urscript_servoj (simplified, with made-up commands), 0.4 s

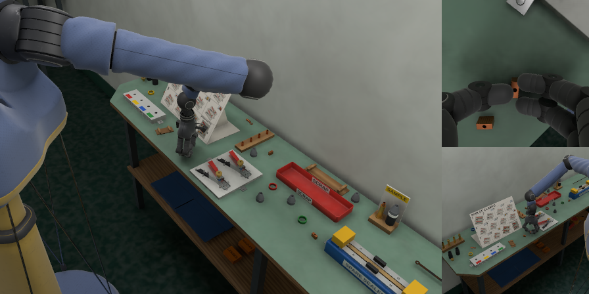R joints 52 67 -87 109 -63 -24 -46, 535 -463 15, 0 -1 -100, -99 14 0, 3, tips 0 -14 158, 15 11 160, -15 11 160. Torso joints 912. Base. Camera -801 -862 1163, 77 15 -63, 21 -98 2
servoj([0.9003, 1.1742, -1.5103, 1.8970, -1.0990, -0.4208, -0.8096])
rq_move(250)
set_thumb([0.000, -0.014, 0.158])
set_index([0.015, 0.011, 0.160])
set_middle([-0.015, 0.011, 0.160])
set_torso([0.912])
set_base([0.000, 0.000, 0.0000])

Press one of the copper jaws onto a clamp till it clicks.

servoj([0.9074, 1.1815, -1.5053, 1.9094, -1.1123, -0.4173, -0.8011])
rq_move(254)
set_thumb([0.000, -0.009, 0.155])
set_index([0.015, 0.008, 0.158])
set_middle([-0.015, 0.008, 0.158])
set_base([0.000, 0.000, -0.0004])
